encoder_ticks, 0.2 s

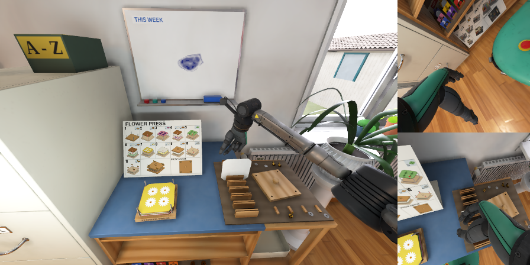R joints 71 32 -55 76 -118 91 -96, 598 -138 1024, -18 55 -82, 66 -55 -51, 17, tips 15 31 125, 24 63 125, 7 62 125, -10 41 66, -21 39 60. L joints -15 39 -54 57 -44 -21 100, 50 374 457, -34 19 -92, -94 -2 34, 96, tips 15 12 123, 21 -106 124, 4 -106 125, -13 -107 122, -28 -104 102. Torso joints 311. Base. Head -3 26. Camera 119 -5 1392, 87 -5 -50, -6 -100 0
2861,2410,1427,2914,704,3085,958,17,15,31,125,24,63,125,7,62,125,-10,41,66,-21,39,60,1875,2492,1436,2701,1553,1810,3182,96,15,12,123,21,-106,124,4,-106,125,-13,-107,122,-28,-104,102,311,0,0,2048,2010,2347

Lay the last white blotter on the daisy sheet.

2874,2434,1407,2932,674,3058,875,17,15,31,125,24,63,125,7,62,125,-10,41,66,-21,39,60,1875,2492,1436,2700,1553,1810,3182,96,15,12,123,21,-106,124,4,-106,125,-13,-107,122,-28,-104,102,311,0,0,2048,2010,2347
